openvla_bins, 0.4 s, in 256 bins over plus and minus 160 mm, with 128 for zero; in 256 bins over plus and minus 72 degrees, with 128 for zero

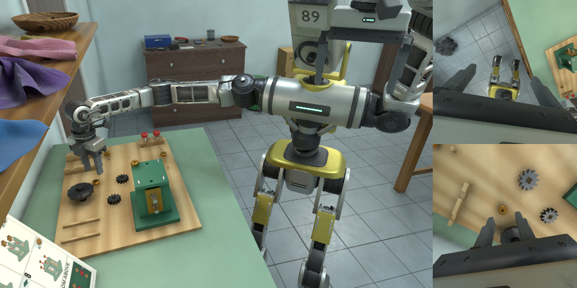R -410 83 1005, 1 86 52, 92 20 -34, 41. L 247 -113 541, 0 86 51, -91 -21 35, 110. Base. Camera 1486, 0 -86 -51

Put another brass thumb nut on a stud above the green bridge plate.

124 136 135 128 121 123 95 128 128 128 128 128 128 255 128 128 128
